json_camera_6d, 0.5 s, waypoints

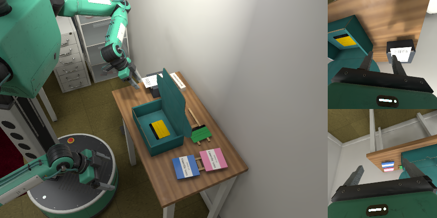R -206 238 985, 58 40 71, -27 -74 62, 110. L -132 -132 1315, 49 57 67, 2 -77 64, 51. Base. Camera 1065, 1 -64 -76
{"right": {"position": [-0.206, 0.238, 0.985], "rotation": [-0.771, 0.551, 0.321, -0.266, -0.735, 0.624], "gripper": 0.110}, "left": {"position": [-0.132, -0.132, 1.315], "rotation": [-0.873, 0.300, 0.385, 0.018, -0.769, 0.639], "gripper": 0.051}, "base": [0.000, 0.000, 0.000]}

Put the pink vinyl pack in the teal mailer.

{"right": {"position": [-0.206, 0.236, 0.986], "rotation": [-0.771, 0.552, 0.319, -0.266, -0.733, 0.626], "gripper": 0.110}, "left": {"position": [-0.131, -0.133, 1.316], "rotation": [-0.873, 0.301, 0.383, 0.017, -0.767, 0.642], "gripper": 0.051}, "base": [0.006, -0.034, 0.074]}
